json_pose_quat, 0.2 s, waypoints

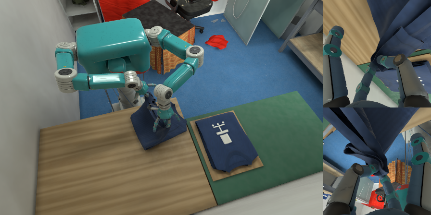R 349 127 221, -16 36 -92, -97 -24 8, 0, tips 0 -5 121, 75 0 122, 0 7 125, -76 0 122. L 586 182 223, 38 0 -92, -91 -20 -37, 0, tips 0 8 121, 75 0 122, 0 -4 124, -75 0 122. Base. Camera 980 40 1132, -48 14 -86, 27 96 0
{"right": {"position": [0.349, 0.127, 0.221], "rotation": [0.093, -0.766, 0.610, 0.181], "gripper": 0.000, "thumb": [0.000, -0.005, 0.121], "index": [0.075, 0.000, 0.122], "middle": [0.000, 0.007, 0.125], "ring": [-0.076, 0.000, 0.122]}, "left": {"position": [0.586, 0.182, 0.223], "rotation": [0.121, -0.761, 0.619, -0.152], "gripper": 0.000, "thumb": [0.000, 0.008, 0.121], "index": [0.075, 0.000, 0.122], "middle": [0.000, -0.004, 0.124], "ring": [-0.075, 0.000, 0.122]}, "base": [0.000, 0.000, 0.000]}

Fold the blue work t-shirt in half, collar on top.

{"right": {"position": [0.354, 0.117, 0.221], "rotation": [0.097, -0.752, 0.627, 0.179], "thumb": [0.000, 0.024, 0.096], "middle": [0.000, -0.035, 0.076]}, "left": {"position": [0.592, 0.163, 0.222], "rotation": [0.118, -0.750, 0.633, -0.154], "thumb": [0.000, -0.018, 0.099], "middle": [0.000, 0.036, 0.076], "ring": [-0.076, 0.000, 0.122]}, "base": [-0.001, -0.002, 0.032]}
